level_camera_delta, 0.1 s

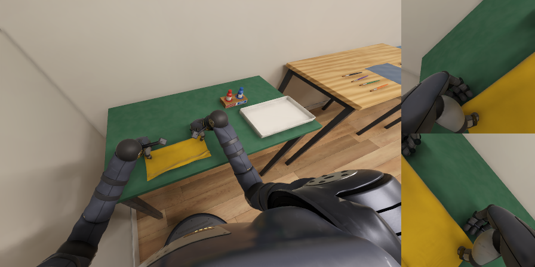R -14 556 417, 0 100 -1, -67 1 75, 32, tips 14 24 124, 21 70 125, 4 71 126, -13 71 122, -28 73 109. L -243 557 320, 0 100 -1, 33 -1 -94, 32, tips 15 -24 124, 21 -70 125, 4 -71 125, -13 -70 121, -27 -73 109. Base. Head -20 52. Camera 572, 0 79 62, 100 0 0

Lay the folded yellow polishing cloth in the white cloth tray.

R499505501500500500491t501505500i500495500m500494500r500494500l500495500 L499504502500500500482t500496500i500504500m500504500r500504500l500505500 B500500500
